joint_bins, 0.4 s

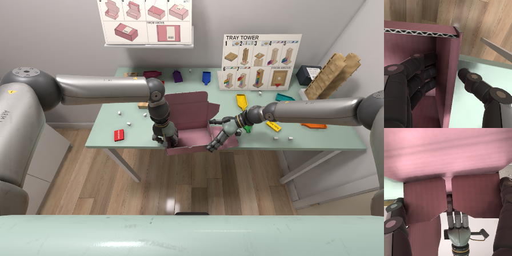R joints 79 39 -126 81 -5 36 -35, 536 -80 839, -5 81 -58, -100 -5 2, 126, tips 0 -72 147, 23 78 146, 0 83 142, -23 83 143. L joints 82 25 -108 92 -69 -8 74, 503 120 830, -1 0 -100, -12 99 0, 30, tips 0 24 145, 23 -23 147, 0 -23 147, -23 -24 147. Torso joints 788. Base. Head 0 56. Camera 127 0 1502, 56 0 -83, 0 -100 0

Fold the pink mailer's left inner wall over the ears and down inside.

128 128 128 127 128 129 127 247 128 130 128 128 126 127 128 128 128 128 127 128 128 128 128 128 128 128 128 58 128 128 128 128 128 128 128 128 128 128 128 128 128 128 128 128 128 128
